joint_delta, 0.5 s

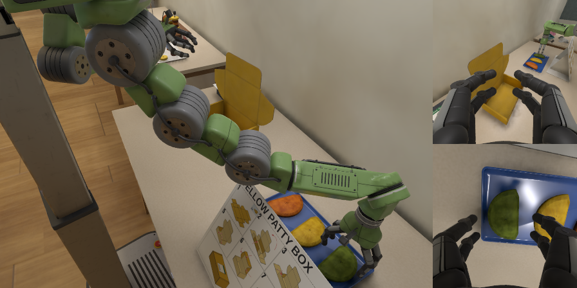R joints 46 32 12 43 33 -110 -101, 438 -581 877, -8 1 -100, -1 100 1, 95, tips 18 -56 147, 18 56 146, -18 56 147, -18 -56 147. L joints 42 -33 96 41 123 -137 60, 476 246 1173, 44 -82 -38, -88 -47 0, 30, tips 18 23 147, 18 -23 146, -18 -23 147, -18 23 147. Torso joints 830. Base. Camera -92 -705 1618, 45 62 -65, 81 -59 0

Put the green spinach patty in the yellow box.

R492520439463444618454488t500506500i500494500m500495500r500504500 L501499501500501499500500t500500500i500500500m500499501r500500499 B500500500
